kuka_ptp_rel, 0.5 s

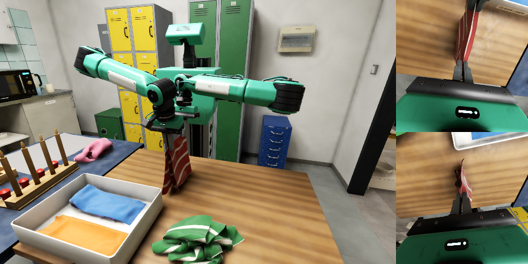R joints 112 6 -108 88 -58 81 74, 519 69 210, -18 -2 -98, 0 -100 2, 4. L joints 96 32 -84 134 90 -94 102, 397 73 211, 17 -3 -99, -1 -100 3, 3. Torso joints 594. Base. Camera 1081 338 516, -89 -25 -38, -27 96 0

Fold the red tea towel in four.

R: PTP_REL {A1 -2.09, A2 -7.15, A3 -1.12, A4 -6.49, A5 -0.33, A6 1.66, A7 0.04}
R: GRIP(0.0)
L: PTP_REL {A1 -3.18, A2 8.97, A3 -0.96, A4 4.13, A5 -4.04, A6 3.71, A7 -5.04}
L: GRIP(0.0)
